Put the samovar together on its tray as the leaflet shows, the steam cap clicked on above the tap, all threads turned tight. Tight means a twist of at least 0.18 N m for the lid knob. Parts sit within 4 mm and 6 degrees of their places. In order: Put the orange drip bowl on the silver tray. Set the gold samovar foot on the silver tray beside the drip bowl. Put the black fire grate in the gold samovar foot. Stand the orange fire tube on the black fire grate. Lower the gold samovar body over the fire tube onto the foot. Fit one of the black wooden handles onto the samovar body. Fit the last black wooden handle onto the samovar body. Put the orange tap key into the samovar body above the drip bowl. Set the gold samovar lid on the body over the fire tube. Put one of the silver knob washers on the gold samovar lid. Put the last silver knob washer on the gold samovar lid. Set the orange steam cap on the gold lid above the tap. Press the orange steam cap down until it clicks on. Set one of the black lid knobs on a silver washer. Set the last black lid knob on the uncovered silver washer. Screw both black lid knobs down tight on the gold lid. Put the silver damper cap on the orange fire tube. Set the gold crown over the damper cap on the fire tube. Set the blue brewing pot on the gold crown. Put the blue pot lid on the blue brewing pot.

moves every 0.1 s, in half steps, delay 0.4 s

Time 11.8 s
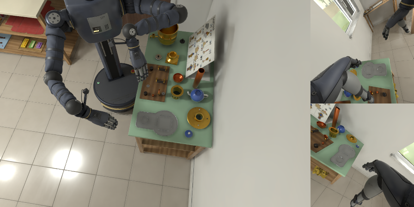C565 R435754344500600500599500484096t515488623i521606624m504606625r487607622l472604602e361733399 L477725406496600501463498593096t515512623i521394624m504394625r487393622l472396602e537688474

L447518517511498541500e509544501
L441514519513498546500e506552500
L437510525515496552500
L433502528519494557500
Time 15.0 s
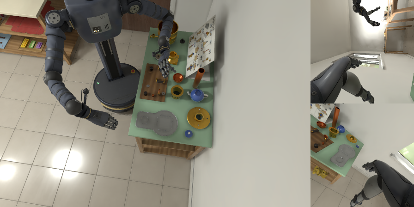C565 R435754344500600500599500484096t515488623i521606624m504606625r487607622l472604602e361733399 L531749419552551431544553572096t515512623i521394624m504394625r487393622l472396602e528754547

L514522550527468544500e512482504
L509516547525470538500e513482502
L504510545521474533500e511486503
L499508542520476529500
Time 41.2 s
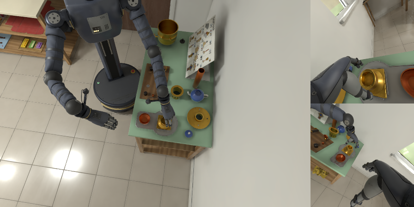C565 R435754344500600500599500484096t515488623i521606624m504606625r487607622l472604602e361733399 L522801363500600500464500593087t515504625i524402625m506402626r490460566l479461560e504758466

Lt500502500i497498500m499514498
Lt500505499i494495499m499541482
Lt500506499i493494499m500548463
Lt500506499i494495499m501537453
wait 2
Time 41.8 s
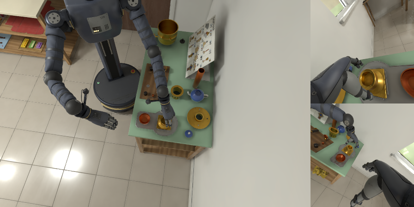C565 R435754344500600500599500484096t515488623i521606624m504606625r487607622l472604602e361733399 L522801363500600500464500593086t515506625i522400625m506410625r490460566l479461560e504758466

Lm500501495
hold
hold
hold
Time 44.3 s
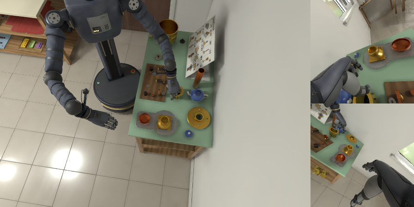C565 R435754344500600500599500484096t515488623i521606624m504606625r487607622l472604602e361733399 L533789409500600499476501597028t515482624i515421626m506456574r490460566l479461560e522767508

L530494623501512502500t500499500i500502500m500500501r500500501e494466624
L530498625503510501500t501490498i501510498m500500498r500499498l500499499e477472615
L530500625502510499500t500498499i500504499m500500499r500500499l500499500e461478607
L530500625500510500500t500493499i500508499m500500498r500500498l500500498e450482598
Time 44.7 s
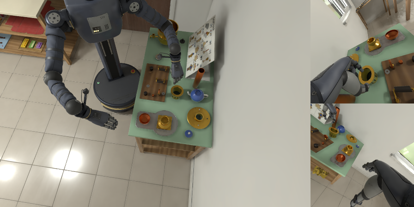C565 R435754344500600500599500484096t515488623i521606624m504606625r487607622l472604602e361733399 L539785436500600499483501599022t515479624i515428626m506457575r490460566l479461559e527761536

L531502627500510500500t499504501i499495501m500500501r500500501l500500501e442486586
L531502627502510499500e438488573
L531506627503510501500l500500501
L530512625503510501500
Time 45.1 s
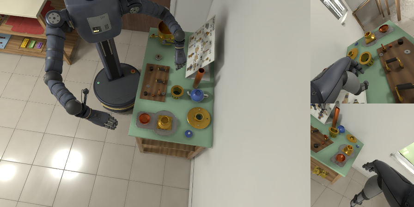C565 R435754344500600500599500484096t515488623i521606624m504606625r487607622l472604602e361733399 L545785462500600499491501600014t516474623i516434624m506457573r490460565l479461559e519756559

L530518625500510500500
L530522625500510500500
L530528623502510499500
L529532621502510499500
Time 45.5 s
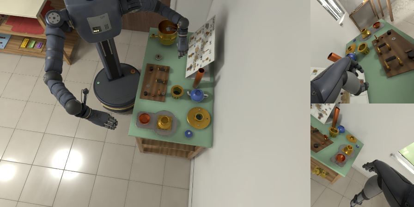C565 R435754344500600500599500484096t515488623i521606624m504606625r487607622l472604602e361733399 L552786489500600500499500600019t515477624i515429625m506457574r490460566l479461560e506754573

L528534619501510502500
L528536619501510502500
L528536619502510499500
L526536611502510499500
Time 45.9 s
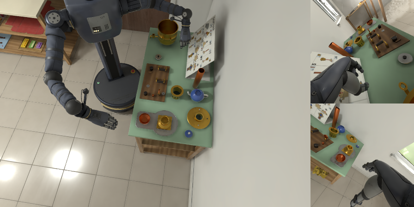C565 R435754344500600500599500484096t515488623i521606624m504606625r487607622l472604602e361733399 L558792516500600500506500600020t515477624i515429625m506457574r490460566l479461559e496751580

L520542580502508499500
L511544547
L505532522502502499500
hold
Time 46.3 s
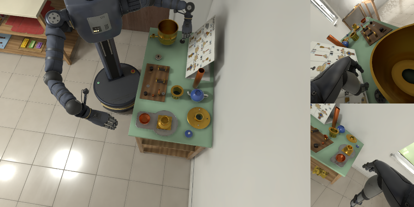C565 R435754344500600500599500484096t515488623i521606624m504606625r487607622l472604602e361733399 L564800541499600499514501599020t515477624i515429625m506457574r490460566l479461559e495749582

L500502500
hold
hold
hold
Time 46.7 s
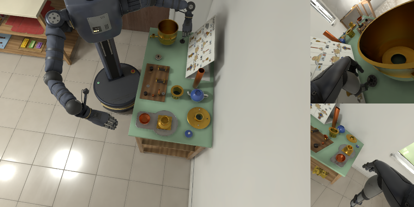C565 R435754344500600500599500484096t515488623i521606624m504606625r487607622l472604602e361733399 L566806548499600500516500599020t515477624i515429625m506457574r490460566l479461559e497749581

hold
L501522497
L501544497499500498500
L501546497
L500536500
L500518500
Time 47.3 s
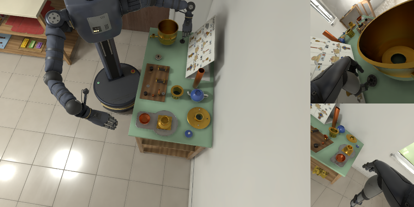C565 R435754344500600500599500484096t515488623i521606624m504606625r487607622l472604602e361733399 L566807548500600500516500599020t515477624i515429625m506457574r490460566l479461559e497749581

hold
hold
hold
Lt500496500i500504500
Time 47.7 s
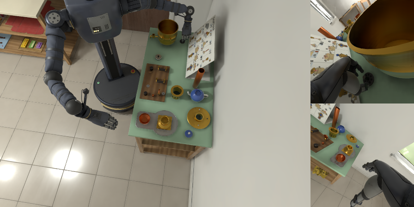C565 R435754344500600500599500484096t515488623i521606624m504606625r487607622l472604602e361733399 L566816548500600500516500599020t515477624i515429625m506457574r490460566l479461559e497753578

Lt500495500
Li500505500
Lt500496500i500505500
Lt500496500i500505500
Li500505500
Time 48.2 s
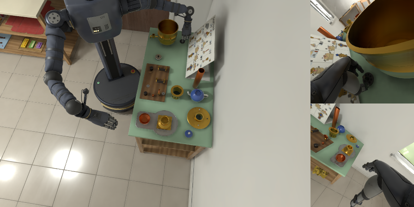C565 R435754344500600500599500484096t515488623i521606624m504606625r487607622l472604602e361733399 L566816548500600500516500599016t515475624i515432625m506457574r490460566l479461559e497753578

Lt500496500i500505500
Lt500497500i500505500
Lt500496500i501505500
Lt500496500i501505500
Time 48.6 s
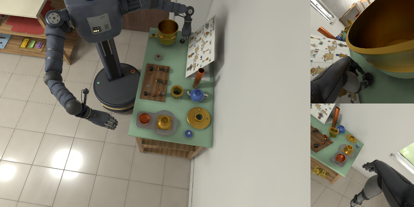C565 R435754344500600500599500484096t515488623i521606624m504606625r487607622l472604602e361733399 L566816548500600500516500599008t515470624i515437625m506457574r490460566l479461559e497753578

Lt500496500i501505500
Lt500497499i500504498
Lt501492497i501509496m500500497r500500498l500500498
Lt501486495i502513494r500500497
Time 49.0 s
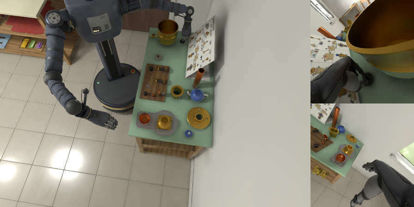C565 R435754344500600500599500484096t515488623i521606624m504606625r487607622l472604602e361733399 L566816548500600500516500599003t515467624i516442626m506457574r490460566l479461559e497753578

L499496498m500500497l501500497
L496474487500498500500m500500497r500500497
L491450467500494500500t502487496i502512496m500500497r500500497l501499498
L485442433500488500500m500500497l501500498
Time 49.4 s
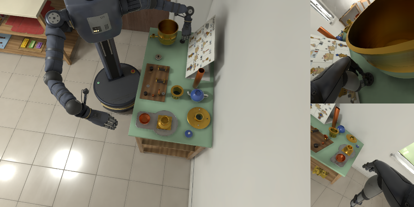C565 R435754344500600500599500484096t515488623i521606624m504606625r487607622l472604602e361733399 L566816548500600500516500599001t515466624i516444625m506456572r490460564l478461558e497753578

L478444406500484500500m500500497r500500497l500500498
L473446393500482500500
L473448393498480501500m500500497r500500497l500500498
L475448392498480501500
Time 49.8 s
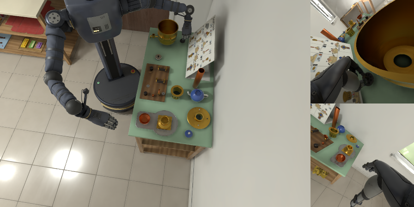C565 R435754344500600500599500484096t515488623i521606624m504606625r487607622l472604602e361733399 L564807540500600500511500599000t514466624i516444625m506456569r490460561l479460555e494752580

L475450392499482503500t503486495m500500497r500499498l500499498
L475454390500482500500
L472460387500480500500
L473466385498480501500i502513495m500499498r499499499l500499499
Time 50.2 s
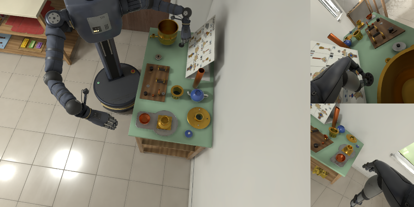C565 R435754344500600500599500484096t515488623i521606624m504606625r487607622l472604602e361733399 L558796517500600500497500600001t514466624i516444625m506456566r491460558l479460553e493754579

L473472385498480501500
L472480383498480501500
L472488383498480501500t502487496r500498499
L472494383498480501500
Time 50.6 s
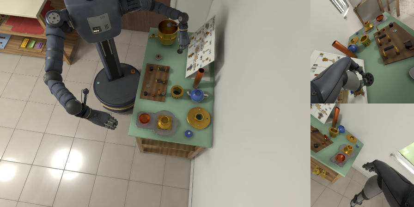C565 R435754344500600500599500484096t515488623i521606624m504606625r487607622l472604602e361733399 L553787492500600501483499599000t515465624i516444625m507456564r490459557l479459552e500757573

L472498381500480500500
L472498381500482500500
L472500383498482501500
L472500381498480501500e520534380
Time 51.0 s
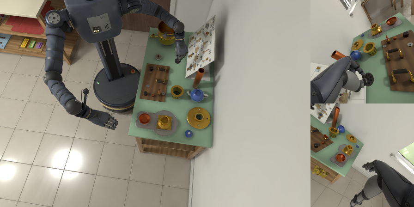C565 R435754344500600500599500484096t515488623i521606624m504606625r487607622l472604602e361733399 L547785470500600500471500596001t515465624i516444625m507455562r490458556l478459551e510759564

L470500382498480501500e504536370
L470502382498482501500
L472504381498482501500
L472506381500482500500
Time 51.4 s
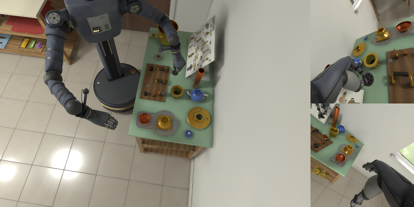C565 R435754344500600500599500484096t515488623i521606624m504606625r487607622l472604602e361733399 L541785441500600501455499590001t515465624i516444625m507455562r490457556l478459551e522765537

L470508382499482498500
L470510382497480499500
L470514382498480501500
L472516383500482500500
